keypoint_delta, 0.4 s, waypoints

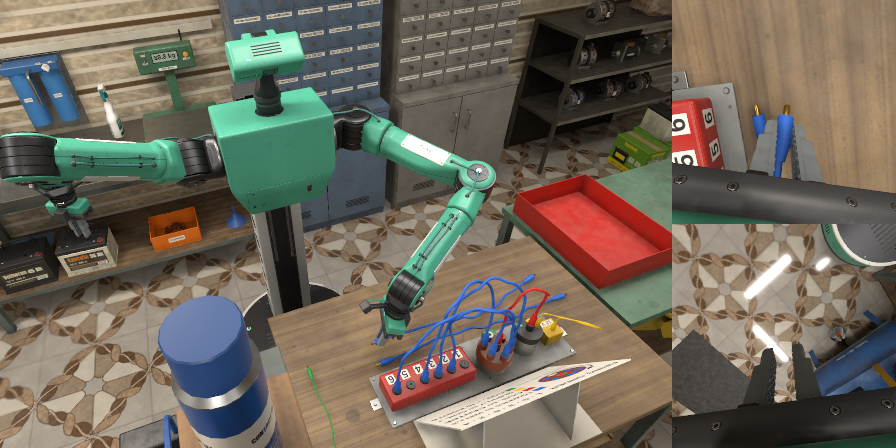R -817 888 1029, 0 100 0, 99 0 -16, 17. L 90 1046 728, -27 96 -2, -5 0 100, 15. Base. Camera 1128, -2 65 76, 100 3 0

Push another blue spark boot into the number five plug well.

R500500501501499499501499499 L470474468597507483586507512 B500500500
